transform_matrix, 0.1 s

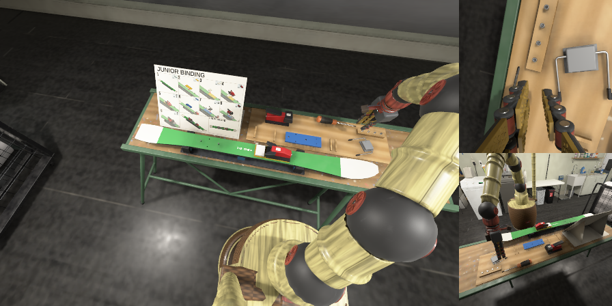R 666 -345 112, 22 -8 -97, -96 -20 -20, 17. Base. Camera 41 197 874, 45 6 -89, 14 -99 0
matrix: 0.181 -0.958 0.224 0.666 -0.975 -0.204 -0.083 -0.345 0.125 -0.203 -0.971 0.112; gripper: 0.017
base: 0.000 0.000 0.000

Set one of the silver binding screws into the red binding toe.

matrix: 0.219 -0.973 0.069 0.683 -0.975 -0.221 -0.012 -0.376 0.027 -0.065 -0.998 0.086
